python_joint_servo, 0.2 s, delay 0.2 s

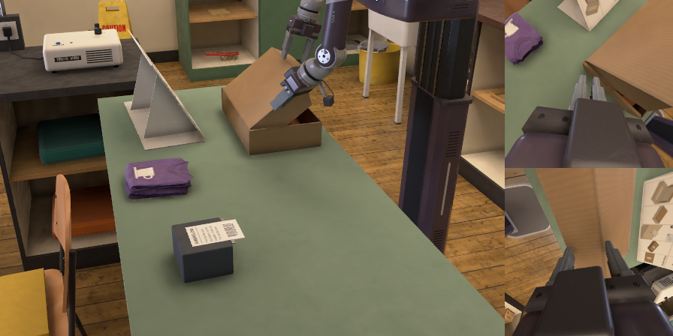R joints -32 28 47 105 29 -18 -89, 357 -46 220, 30 0 -96, 95 2 30, 60. L joints 23 46 57 69 -74 -40 0, 482 218 174, 50 -46 -73, -77 -62 -14, 12. Torso joints 957. Base. Camera 910 1769 815, -20 -86 -47, -97 23 -1
right.servo_j([-0.551, 0.494, 0.827, 1.836, 0.512, -0.315, -1.556])
right.gripper.move(0.060)
left.servo_j([0.400, 0.797, 0.999, 1.199, -1.291, -0.695, -0.008])
left.gripper.move(0.012)
torso.move(0.957)
base.move(0.000, 0.000, 0.000)

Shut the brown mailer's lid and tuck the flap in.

right.servo_j([-0.551, 0.493, 0.828, 1.836, 0.510, -0.315, -1.553])
left.servo_j([0.244, 0.924, 0.742, 1.167, -1.589, -0.530, 0.236])
left.gripper.move(0.009)
